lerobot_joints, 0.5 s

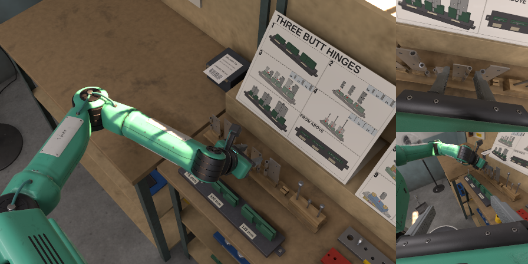R joints 14 46 25 137 -64 87 -17, 374 -251 315, 22 90 -38, 96 -26 -5, 110. L joints 72 38 -82 113 -152 82 79, 665 139 123, 75 4 -66, 5 -100 -1, 48. Torso joints 636. Base. Camera 174 -311 1227, 32 46 -83, 77 -64 -5
{"right_j1.pos": 13.9, "right_j2.pos": 45.8, "right_j3.pos": 25.3, "right_j4.pos": 137.2, "right_j5.pos": -63.6, "right_j6.pos": 86.5, "right_j7.pos": -16.8, "right_grip.pos": 100, "left_j1.pos": 72.2, "left_j2.pos": 38.1, "left_j3.pos": -81.9, "left_j4.pos": 113.1, "left_j5.pos": -152.2, "left_j6.pos": 81.8, "left_j7.pos": 78.8, "left_grip.pos": 44, "t1.pos": 635.7, "forward.pos": 0.0, "left.pos": 0.0, "turn_left.pos": 0.0}

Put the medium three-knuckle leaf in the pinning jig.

{"right_j1.pos": 13.9, "right_j2.pos": 45.8, "right_j3.pos": 25.3, "right_j4.pos": 137.2, "right_j5.pos": -63.6, "right_j6.pos": 86.5, "right_j7.pos": -16.8, "right_grip.pos": 100, "left_j1.pos": 70.9, "left_j2.pos": 37.0, "left_j3.pos": -82.4, "left_j4.pos": 108.6, "left_j5.pos": -153.5, "left_j6.pos": 78.2, "left_j7.pos": 77.8, "left_grip.pos": 44, "t1.pos": 635.7, "forward.pos": 0.0, "left.pos": -0.1, "turn_left.pos": 0.0}
